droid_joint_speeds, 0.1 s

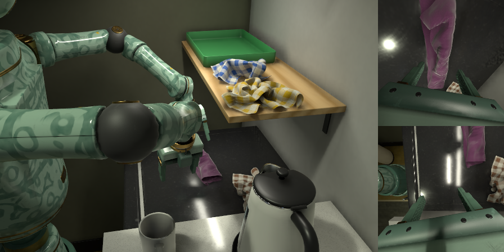R joints 104 26 -117 96 -91 62 -54, 462 -61 136, -4 28 -96, 99 16 1, 80. L joints 96 32 -118 81 105 -56 -26, 571 182 78, 22 -15 -96, 97 -1 23, 78. Torso joints 385. Base. Camera 348 -768 679, 18 86 -48, 98 -21 -1

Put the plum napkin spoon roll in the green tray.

[0.00, 0.00, 0.00, 0.00, 0.00, 0.00, 0.00, 0.27, -0.30, -0.30, 0.16, -0.75, 0.70, -0.43, -0.48, 0.16, 0.000, 0.000, 0.000, 0.00]
